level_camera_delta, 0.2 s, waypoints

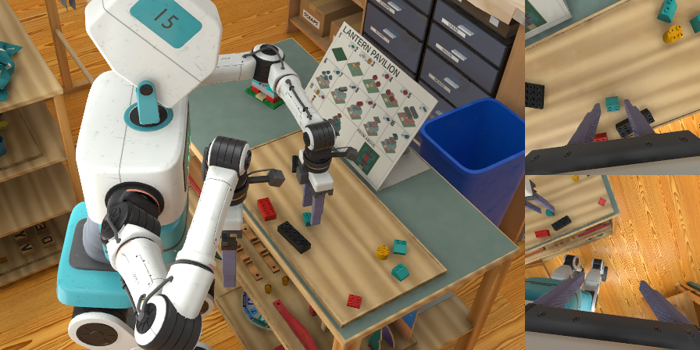R -33 1083 875, 0 100 0, 2 0 -100, 128. L 165 1350 1232, 0 100 0, 28 0 -96, 55. Base. Camera 2146, 2 70 71, 100 -3 0

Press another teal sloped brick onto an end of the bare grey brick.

R500500500 L500514501500500500490
